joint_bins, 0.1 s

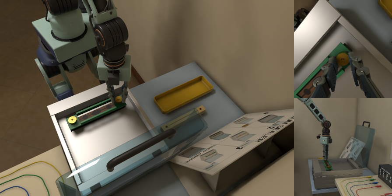R joints 7 16 4 123 -2 41 39, 414 -21 169, -1 0 -100, 65 76 -1, 25. Torso joints 364. Base. Camera 820 -252 805, -43 39 -81, 63 77 4

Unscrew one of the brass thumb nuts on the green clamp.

135 128 136 128 124 128 87 0 128 128 128 128
